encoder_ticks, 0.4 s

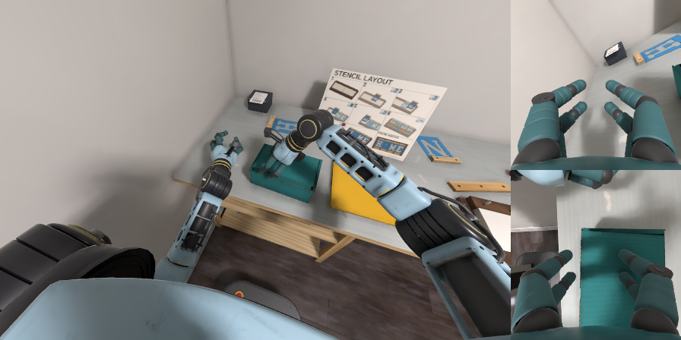R joints 67 8 -67 76 73 -77 63, 509 101 119, 5 47 -88, 100 -6 2, 62, tips 19 -40 131, 19 39 131, -19 43 131, -19 -39 131. L joints -11 2 -5 121 -41 -35 94, 552 276 144, 95 28 -11, 18 -81 -57, 26, tips 18 21 131, 19 -21 131, -19 -21 131, -19 21 131. Torso joints 674. Base. Camera 125 25 569, 59 20 -78, 32 -95 0
2805,2143,1290,2918,2883,1177,2767,62,19,-40,131,19,39,131,-19,43,131,-19,-39,131,1927,2069,1989,3429,1582,1655,3120,26,18,21,131,19,-21,131,-19,-21,131,-19,21,131,674,0,0,2048

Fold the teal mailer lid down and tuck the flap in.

2798,2108,1308,2823,2942,1148,2724,63,19,-39,131,19,39,132,-19,36,131,-19,-39,131,2131,2059,1977,3253,1474,1505,2896,25,18,21,131,19,-21,131,-19,-21,131,-19,21,131,674,0,0,2048
